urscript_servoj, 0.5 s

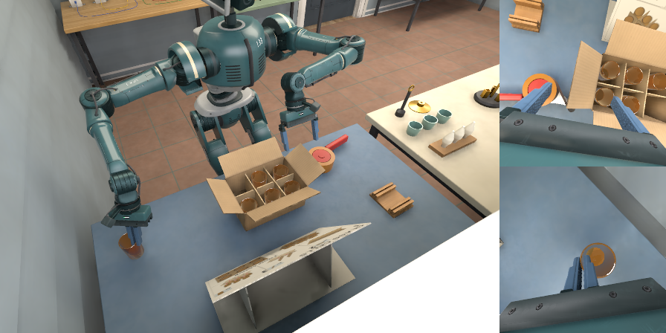R joints 57 89 -74 87 -104 56 41, 421 -620 81, 30 -23 -93, -60 -80 0, 6. L joints 96 19 -92 108 -109 84 82, 463 1 199, 42 -6 -91, -14 -99 0, 110. Torso joints 348. Base. Camera 983 -549 891, -57 36 -74, 56 83 -2
servoj([1.0032, 1.5609, -1.2830, 1.5119, -1.8154, 0.9805, 0.7078]) # right
rq_move(241) # right
servoj([1.6806, 0.3338, -1.6090, 1.8774, -1.9035, 1.4695, 1.4287]) # left
rq_move(0) # left
set_torso([0.348])
set_base([0.000, 0.000, 0.0000])

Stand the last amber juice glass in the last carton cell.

servoj([1.0897, 1.6221, -1.1575, 1.7023, -1.8017, 1.1948, 0.7055]) # right
rq_move(255) # right
set_base([0.000, 0.000, 0.0002])
